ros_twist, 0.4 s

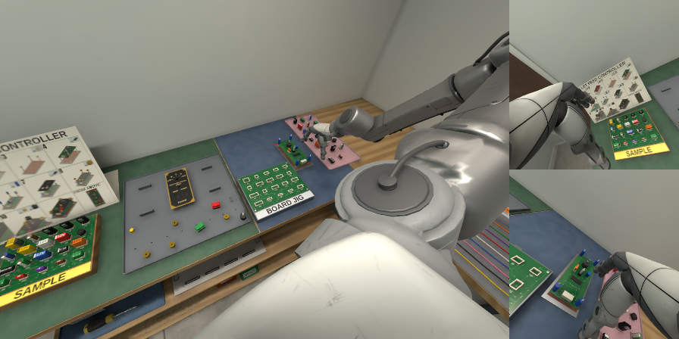R 420 -624 98, 4 -1 -100, 97 -24 4, 104, tips 9 -10 133, 26 113 135, 7 113 135, -11 43 71. L 579 344 417, 0 0 -100, -100 0 0, 104, tips 9 10 133, 25 -112 135, 6 -113 135, -11 -113 131. Base. Head -39 48. Camera 115 -51 636, 51 -42 -75, -63 -77 0

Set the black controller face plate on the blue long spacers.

right_twist: {linear: {x: 0.065, y: 0.143, z: 0.001}, angular: {x: 0.01, y: 0.00, z: 0.42}}
right_gripper: {position: 0.084}
right_thumb: {thumb_x: 0.006, thumb_y: 0.034, thumb_z: 0.003}
right_index: {index_x: -0.001, index_y: -0.029, index_z: 0.002}
right_middle: {middle_x: 0.000, middle_y: -0.030, middle_z: -0.001}
right_ring: {ring_x: 0.000, ring_y: 0.000, ring_z: 0.000}
left_twist: {linear: {x: -0.001, y: -0.001, z: 0.001}, angular: {x: 0.00, y: 0.00, z: 0.00}}
left_gripper: {position: 0.104}
left_thumb: {thumb_x: 0.000, thumb_y: 0.000, thumb_z: 0.000}
left_index: {index_x: 0.000, index_y: 0.000, index_z: 0.000}
left_middle: {middle_x: 0.000, middle_y: 0.000, middle_z: 0.000}
left_ring: {ring_x: 0.000, ring_y: 0.000, ring_z: 0.000}
cmd_vel: {linear: {x: 0.000, y: 0.000}, angular: {z: 0.000}}
head: {pan: 0.00, tilt: 0.00}
